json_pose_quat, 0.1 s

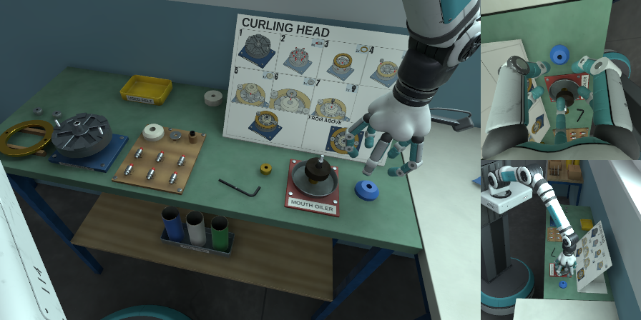R 706 -99 118, 0 0 -100, -92 39 -1, 66, tips 0 -41 146, 39 -13 146, 24 33 147, -24 33 147, -38 -13 147. Base. Camera 231 -208 542, 45 49 -75, 76 -65 3
{"arm": {"position": [0.706, -0.099, 0.118], "rotation": [0.001, -0.550, 0.835, -0.003], "gripper": 0.066, "thumb": [0.000, -0.041, 0.146], "index": [0.039, -0.013, 0.146], "middle": [0.024, 0.033, 0.147], "ring": [-0.024, 0.033, 0.147], "little": [-0.038, -0.013, 0.147]}, "base": [0.000, 0.000, 0.000]}

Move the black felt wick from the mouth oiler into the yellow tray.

{"arm": {"position": [0.677, -0.064, 0.136], "rotation": [-0.001, -0.552, 0.834, 0.000], "middle": [0.024, 0.032, 0.147], "little": [-0.039, -0.013, 0.147]}}
